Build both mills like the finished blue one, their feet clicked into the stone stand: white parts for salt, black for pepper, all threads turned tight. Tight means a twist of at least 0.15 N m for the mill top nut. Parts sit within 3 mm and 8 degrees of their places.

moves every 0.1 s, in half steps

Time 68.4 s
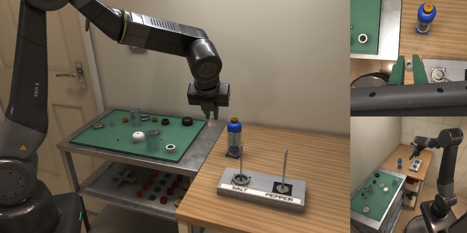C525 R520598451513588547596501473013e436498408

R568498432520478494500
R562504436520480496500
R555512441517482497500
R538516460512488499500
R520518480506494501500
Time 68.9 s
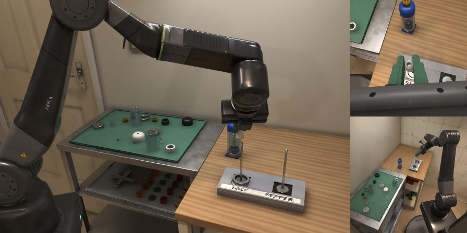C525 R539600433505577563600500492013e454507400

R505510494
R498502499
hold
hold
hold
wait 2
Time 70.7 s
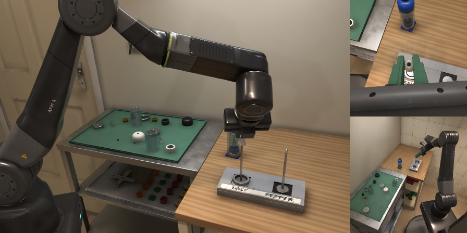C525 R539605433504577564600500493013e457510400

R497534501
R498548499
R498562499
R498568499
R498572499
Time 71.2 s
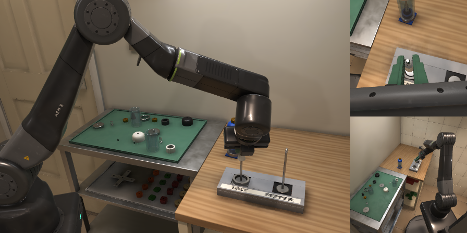C525 R539618433504577564600501493013e464515400

R498570499
R497564501
R497554501
R498538499
R498522499
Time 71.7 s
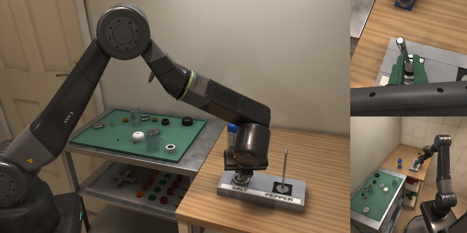C525 R539636433504577564600500493013e472522401

hold
R497500501
hold
hold
R497500501500500500516
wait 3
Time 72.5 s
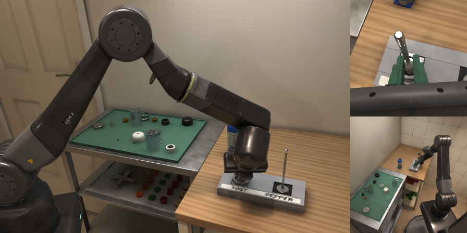C525 R539637433504577564600500493014e472523401

hold
R500498500
hold
R498498499
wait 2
R498488490
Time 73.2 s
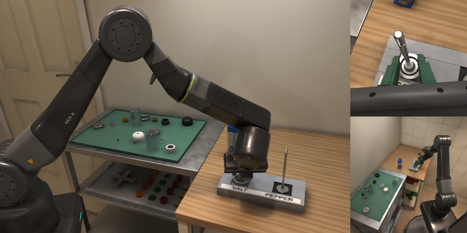C525 R539637433504577564600501493029e472523401

R496474479
R490452463501498498500
R480440456500496500500
R447454481500490500500
R417480518500484500500
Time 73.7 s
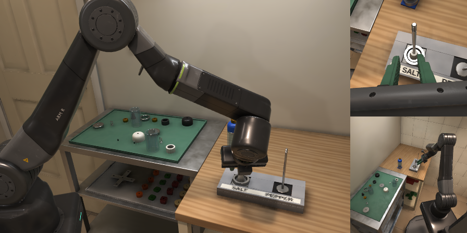C525 R533626425502577564600500497029e465516396

R405500545500482500500
R408512559500482500503
R413516566500480500500
R418516571500480500506
R422516577500480500500
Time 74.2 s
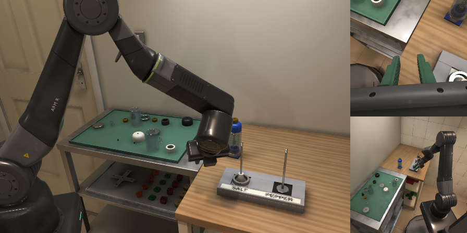C525 R509629441491577564599500514029e457510405

R428514582499480502510
R437516586499480502500
R443516588500480500504
R451514594500482500500
R457512597500482500505
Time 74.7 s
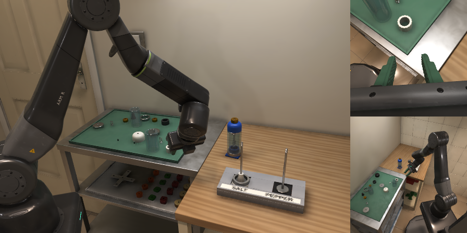C525 R493634466479577560595500532043e453510419

R463514593502484501500
R469512583502486501500
R481508562501490498500
R487504538501494498500
R493500516502496501500
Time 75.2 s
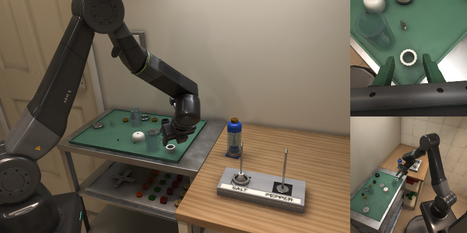C525 R486637485473577558590500543048e452514432

R497498503502498501503
hold
hold
hold
R499498497500500500503
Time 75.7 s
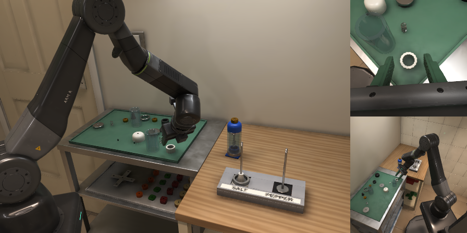C525 R485637486472577558590500544051e452514432

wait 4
R499498497
hold
R499498497
hold
hold
R497504501
R496514505
R492524507
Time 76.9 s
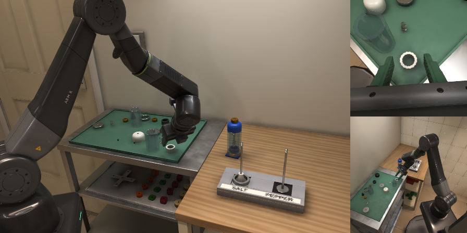C525 R485638486471577558590500544051e453515433

R491530509
R492526507
R493516506
R495506502
hold
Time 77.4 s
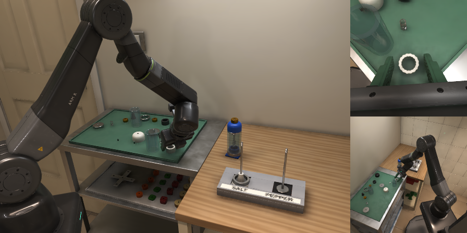C525 R484644489471577558590500544051e455519436

hold
R499498497500500500460
R499498497500500500460
R498498499500500500460
R498498499500500500464
hold
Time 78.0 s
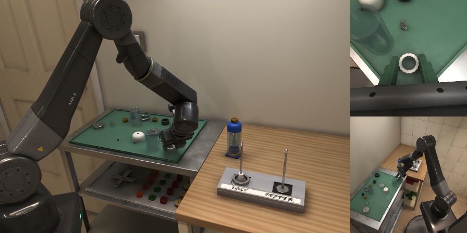C525 R484644489471577557590500544034e455519436

hold
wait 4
R502488495500502500500
R507474490
R520456476501506498500
R536446459500510500500
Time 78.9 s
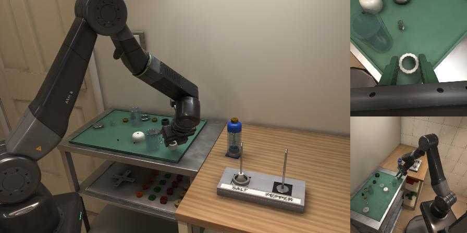C525 R487637485474577559591500541034e453515433

R551444446500514500500
R558446440500516500500
R559448437500516500500
R560450435500516500500
R562452436500518500500
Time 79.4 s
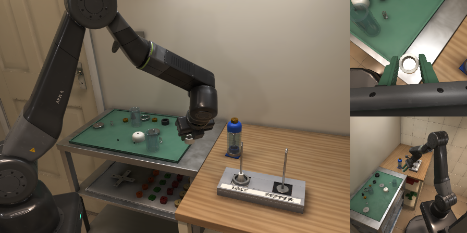C525 R502625470482577561596500528034e452509419

R562452436500518500500
R562454436500516500500
R560454435500516500500
R560452435501518498500
R562452436501518498500
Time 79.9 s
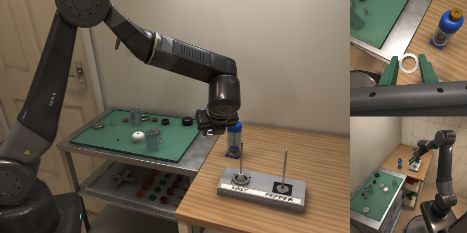C525 R521610450494576564599500510034e452507408

R563454434500518500500
R563458434500518500500
R559464437500516500500
R554474443500514500500
R537494462498510499500
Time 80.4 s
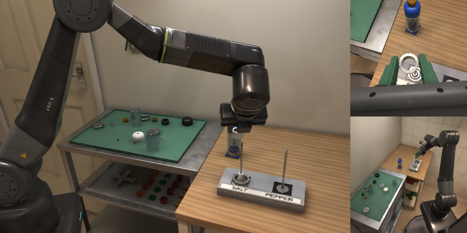C525 R538601434503577564600501495034e455508400

R518508480499506497500
R506508492501504498500
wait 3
R497498501
hold
R497498503
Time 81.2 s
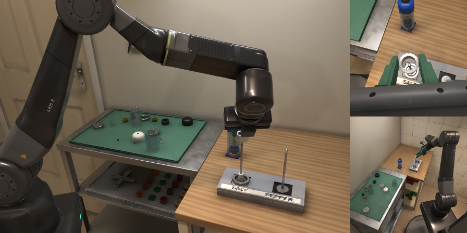C525 R539603432505577564600500493034e456509399

hold
hold
hold
R497510501
R497524501
R498546499
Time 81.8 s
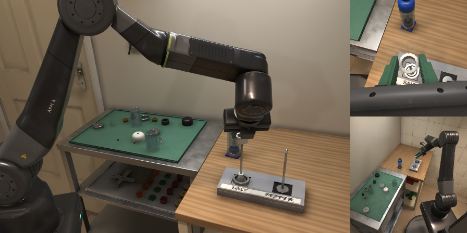C525 R539606432505577564600500493034e457510399

R498566499
R500582500
R498590499
R498586499
R497574501
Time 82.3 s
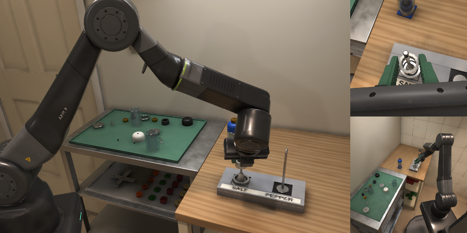C525 R539626432504576564600500493034e468518400

R497552501
R496530498
R496512498
hold
hold
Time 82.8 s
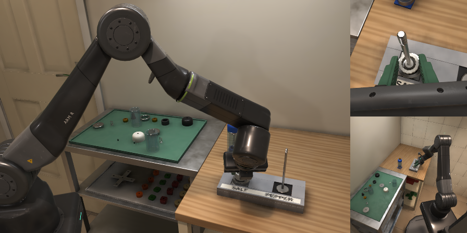C525 R539636432505577564600500493034e472522400

hold
R500498500
hold
R500504500
R500510500
R498512499
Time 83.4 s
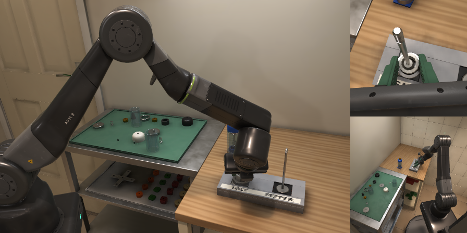C525 R539638432504577564600500493034e473523400

R497510501
R497506501
hold
hold
R498500499500500500516
hold
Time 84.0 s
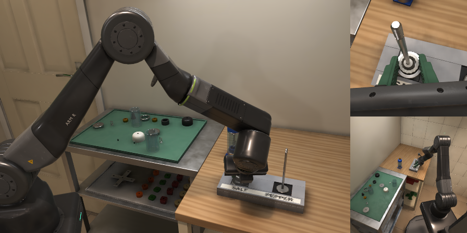C525 R539639432504576564600500493038e473524400

hold
hold
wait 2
R497486492
R496472480
R491450467498502499500
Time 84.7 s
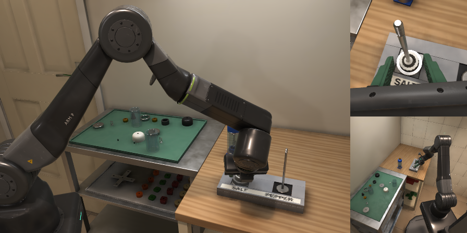C525 R539636430505577564600500493050e472523399

R480434462496504500500
R455432484491508500500
R434440516486514502500
R422452542483518503500
R419464553483518503500
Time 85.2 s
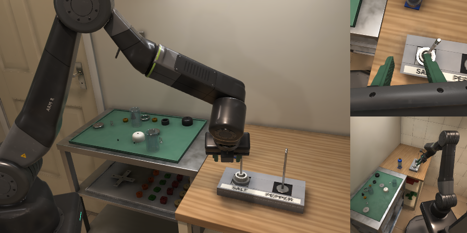C525 R526620430510582556598500483050e452506401

R419472558485518504500
R418474560488520503500
R418476560488520503500
R418478562488520503500
R419482564489520504500
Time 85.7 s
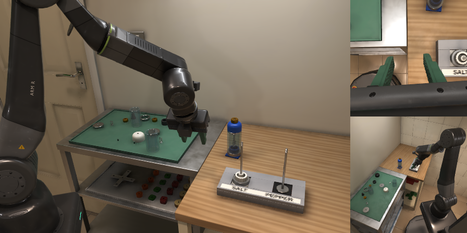C525 R506614445516589543594500466050e428496409

R420484565491520505497
R420488565493520506500
R421490568496520505496
R422492570497520503500
R424496571497520503500
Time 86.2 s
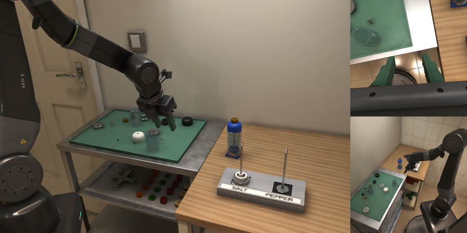C525 R482611465521592532585499447046e412492412

R424500571499520502500
R426504572501520503500
R427506575502522501500
R429508575502522501496
R431512576503520499500
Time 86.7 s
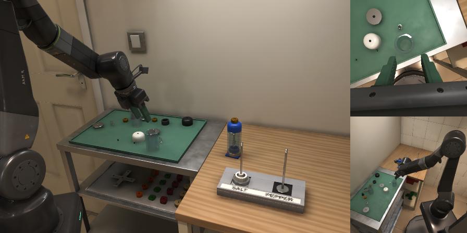C525 R462612486526593527573499432042e405492420

R432516577505520498500
R434520578505520498500
R437520577506520496496
R439524578507520494500
R441526579507520494500
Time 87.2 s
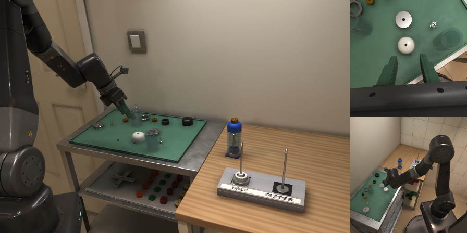C525 R443617508535590525559499419038e400497436

R444530580508520493500
R445532578507520490495
R447534579507518490500
R449534580507518490500
R450538578508518488500
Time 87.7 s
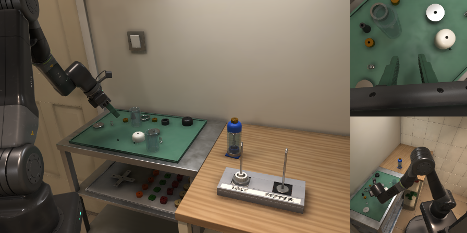C525 R428626531548585522543499410033e391509457

R450538576508518486496
R454538574507516485500
R459534567506514487500
R470526548504512491500
R482514529503508493500
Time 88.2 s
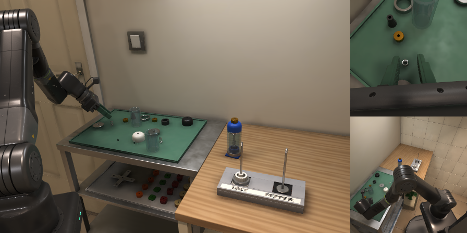C525 R416636550561578518529499404029e381526475

R492506512
R499502502
hold
hold
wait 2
R504498495
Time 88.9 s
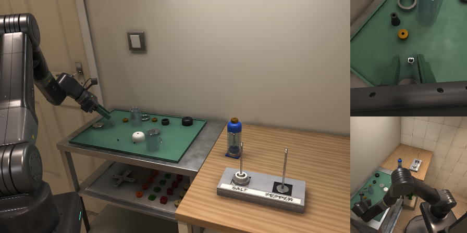C525 R415637552562576518527500404029e380528476

R506498496
hold
hold
hold
R501506498
R503516497
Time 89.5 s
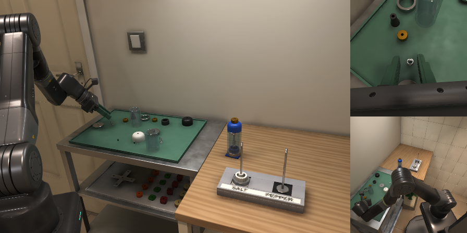C525 R416637551562576518528500404029e380528476

R508526497
R512532499
R509528500
R506518501
R504508500
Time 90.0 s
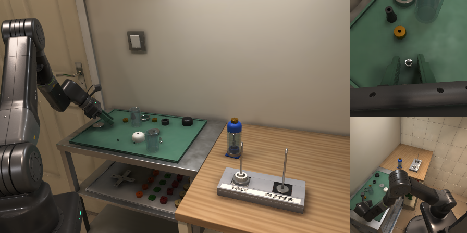C525 R418645552562576517527500404029e381532480

hold
hold
R501498498500500500471
hold
hold
hold
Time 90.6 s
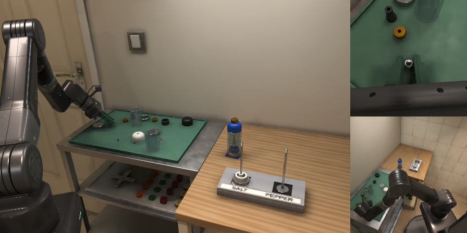C525 R418645552562576518527500404010e381533480

hold
hold
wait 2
R504488495499498502500
R510474487498496504500
R526458472499492506500
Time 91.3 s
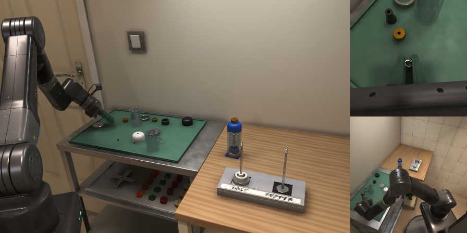C525 R418643551561577518529500404010e382530478

R544450456498488510500
R556450444495486515500
R561454437493484516500
R563456434493482515500
R563458434492482514500
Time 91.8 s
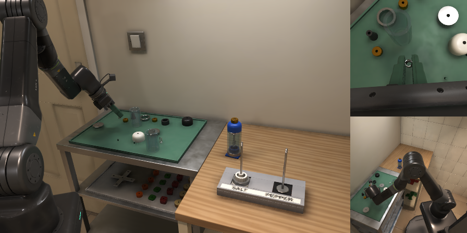C525 R433630536547585523543500410010e394513462

R563460432491482516500
R563462432491482516500
R564462430492482514500
R564464430491480511500
R566464431491480509500
